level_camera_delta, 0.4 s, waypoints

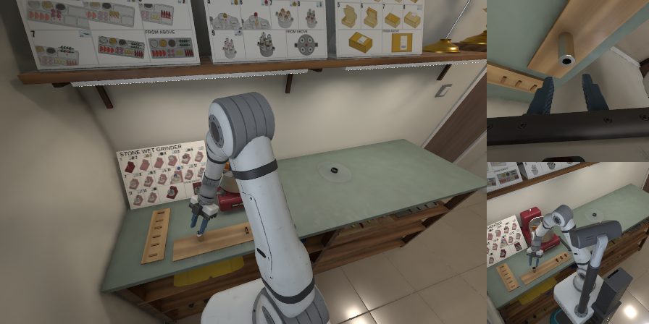R -185 628 356, -30 85 -42, 81 0 -59, 39. Base. Camera 731, 0 63 78, 100 0 0

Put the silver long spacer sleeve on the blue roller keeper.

R501549500499500501500 B500500500
